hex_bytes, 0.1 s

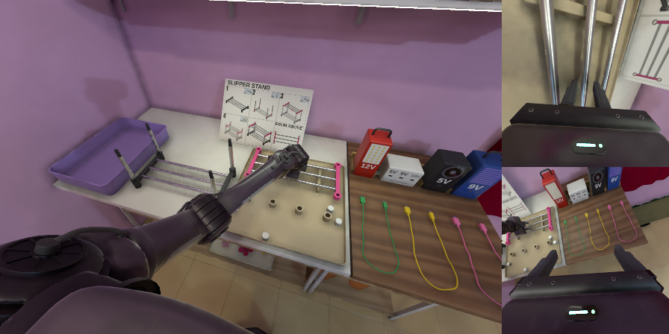R 467 320 85, 20 73 65, 89 15 -44, 110. L 182 632 600, 16 85 51, 25 -53 81, 30. Base. Head 26 45. Camera 664, 0 71 70, 100 0 0

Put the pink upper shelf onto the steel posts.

800800800800800800000800800800800800800FFF800800800800800
